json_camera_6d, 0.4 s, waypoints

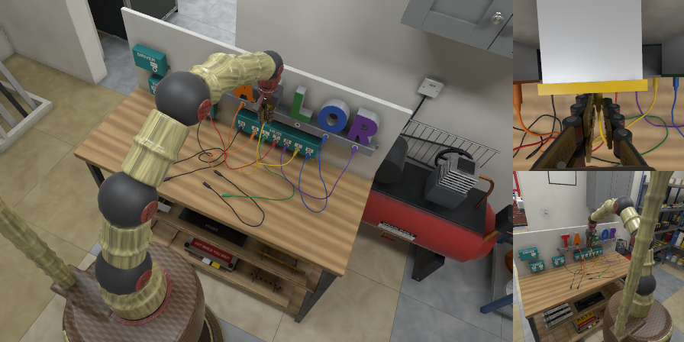R 35 -191 1311, -1 43 90, 91 38 -17, 11. Base. Camera 1164, 9 -57 -82
{"arm": {"position": [0.035, -0.191, 1.311], "rotation": [0.417, -0.820, 0.392, 0.909, 0.379, -0.174], "gripper": 0.011}, "base": [0.000, 0.000, 0.000]}

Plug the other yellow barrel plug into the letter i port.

{"arm": {"position": [0.040, -0.200, 1.316], "rotation": [0.418, -0.824, 0.383, 0.909, 0.380, -0.175], "gripper": 0.000}, "base": [0.000, 0.000, 0.000]}
